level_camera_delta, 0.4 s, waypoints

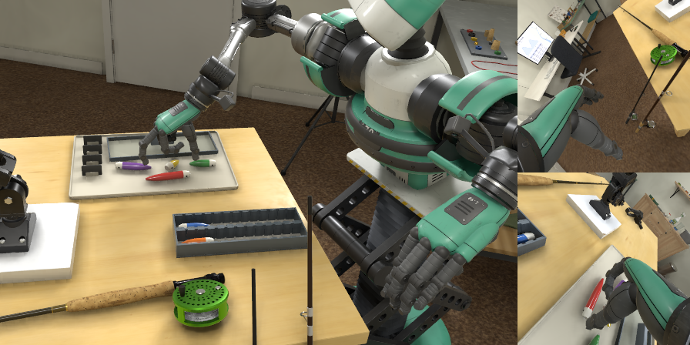R -145 623 1065, -2 100 -1, -89 -2 -45, 63, tips 15 -9 124, 19 30 82, 4 107 122, -10 38 59, -21 38 54. L 258 460 525, 0 100 -1, 88 0 48, 96, tips 15 12 123, 21 -106 124, 4 -106 125, -13 -107 122, -28 -104 102. Base. Camera 1428, 4 52 86, 100 -9 0

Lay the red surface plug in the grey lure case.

R497502506501499499506t500500500i500503491m500510500r500500499l500500500 L500500500 B500500500
